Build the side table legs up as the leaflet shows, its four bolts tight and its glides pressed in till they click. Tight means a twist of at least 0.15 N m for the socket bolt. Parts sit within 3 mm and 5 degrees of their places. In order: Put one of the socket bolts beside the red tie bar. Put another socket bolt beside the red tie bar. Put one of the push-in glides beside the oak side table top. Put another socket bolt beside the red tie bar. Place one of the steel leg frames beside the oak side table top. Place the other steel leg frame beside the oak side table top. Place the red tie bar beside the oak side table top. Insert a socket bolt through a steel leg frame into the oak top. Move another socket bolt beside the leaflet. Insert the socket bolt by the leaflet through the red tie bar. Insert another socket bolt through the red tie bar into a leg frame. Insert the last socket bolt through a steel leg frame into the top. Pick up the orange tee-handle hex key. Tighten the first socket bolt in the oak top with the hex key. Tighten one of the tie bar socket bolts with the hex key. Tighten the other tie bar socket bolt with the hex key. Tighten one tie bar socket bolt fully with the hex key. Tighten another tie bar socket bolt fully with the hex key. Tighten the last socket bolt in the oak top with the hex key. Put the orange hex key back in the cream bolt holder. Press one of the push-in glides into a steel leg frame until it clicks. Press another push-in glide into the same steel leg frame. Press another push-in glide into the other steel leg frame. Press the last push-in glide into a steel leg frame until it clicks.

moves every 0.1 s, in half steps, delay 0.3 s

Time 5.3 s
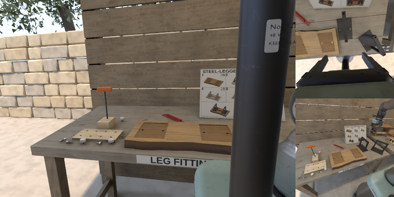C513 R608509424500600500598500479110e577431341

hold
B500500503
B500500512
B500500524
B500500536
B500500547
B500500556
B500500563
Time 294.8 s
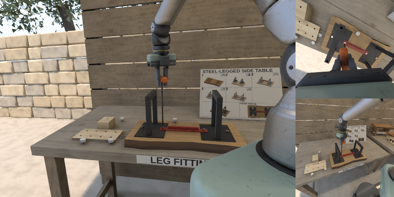C513 R513532443499600500595501532019e548428373

hold
R501502498
R501504498
R500506500
R500508500
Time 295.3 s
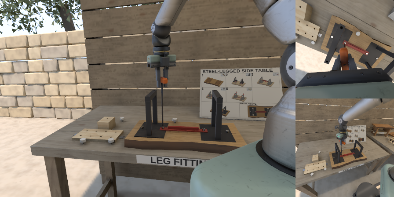C513 R514533443499600500595501532019e548428373

R500506500
hold
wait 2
R500502500501498498500
R502502501501482498500
R504502502500464500500
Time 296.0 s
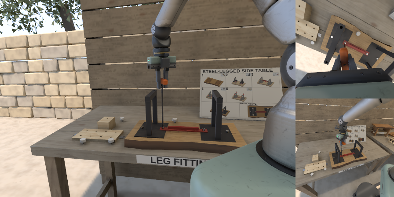C513 R514534443499600500595501532019e548429373

R504502500500456500500
R503502499501458498500
R500504500499474497500
R500506500
hold
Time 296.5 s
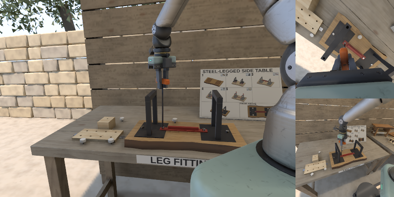C513 R514534443499600500581501559019e550429374

hold
R503500499
R503494499500506500500
R500492500500538500500
R496494500500566500500
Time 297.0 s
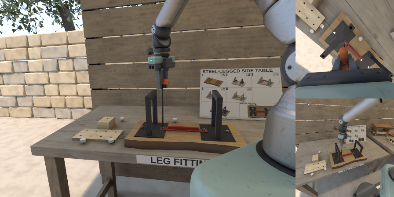C513 R514534443499600500578501562019e550429374

R496498500498550499500
R500498500
R502498501500502500500
hold
R500500500
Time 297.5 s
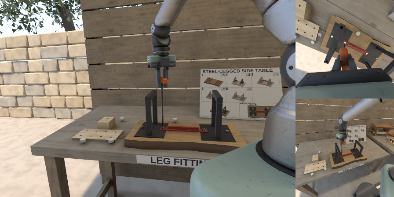C513 R514533443500600500595500531019e548429373

R499502502
R497504501
R497506501
R500508500
hold
hold
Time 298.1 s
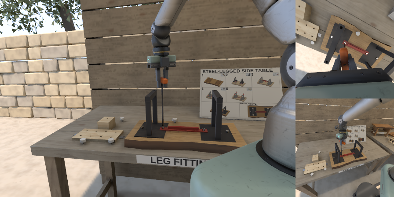C513 R513534443500600500595500532019e548429373

hold
R500502500500498500500
R500502500500482500500
R502502501500464500500
R502502501500456500500
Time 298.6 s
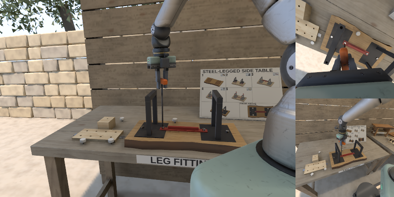C513 R513534443500600500595501532019e548429373

R502502501501456498500
R502504501501474498500
R502506501500492500500
hold
hold
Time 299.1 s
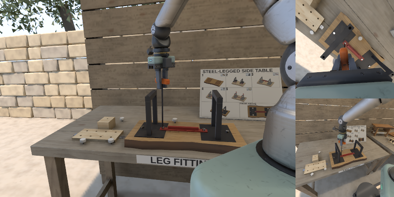C513 R514534443499600500579501562019e550429374

R500500500501500498500
R500494500501506498500
R498492499500538500500
R496494498500566500500
R498496499500550500500
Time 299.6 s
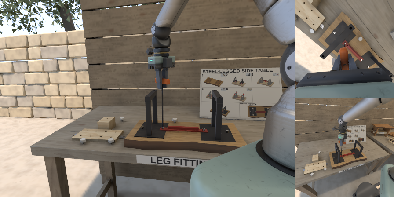C513 R514534443500600500580500561019e550429374

R500498500
hold
hold
R501502498
R502504496
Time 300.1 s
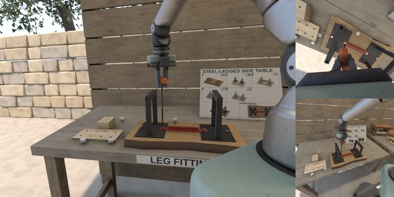C513 R514533443500600500595500532019e548429373

R501506498
R500508500
R500506500
hold
hold
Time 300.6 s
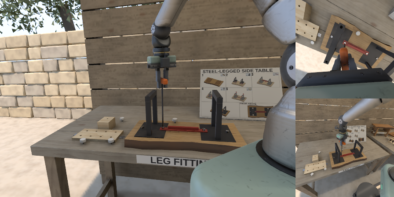C513 R514534443500600500595500532019e548429373

hold
R500502500500498500500
R501502498500482500500
R501502498500464500500
R502504501500456500500
R502504501498458499500
R502506501500474500500
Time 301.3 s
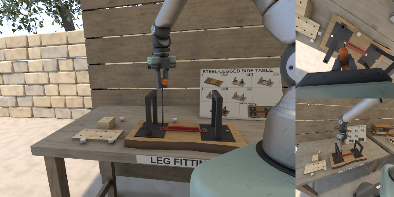C513 R514534443499600500589500545019e549429373

hold
R500508500
hold
hold
R500500500
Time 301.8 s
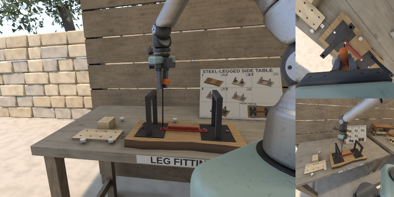C513 R514534443499600500578501562019e550429374

R500494500501506498500
R500492500501538498500
R498494499500566500500
R497498501499550502500
hold
hold
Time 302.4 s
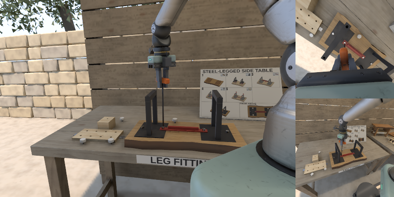C513 R514533443500600500592500539019e548428372

hold
R499500502
R498502504
R499506502
R500508500
R500506500
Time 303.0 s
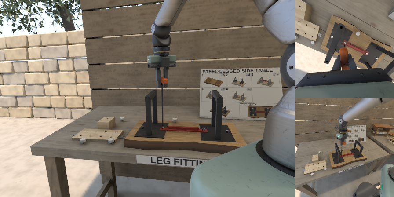C513 R514533443499600500595501532019e548429373

hold
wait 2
R500502500500498500500
R500502500500482500500
R502502501500464500500
R502502501500456500500
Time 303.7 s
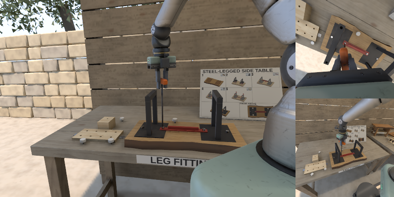C513 R513534443499600500595501532019e548429373

R502502501501458498500
R502504501501474498500
R502506501
hold
hold
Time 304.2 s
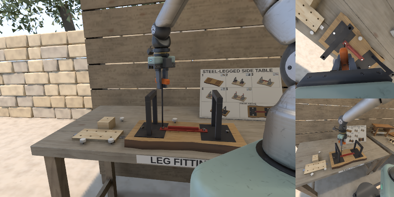C513 R514534443499600500579501562019e550429374

R500500500
R500494500501506498500
R500492500500538500500
R498492499500566500500
R498496499498550499500
hold
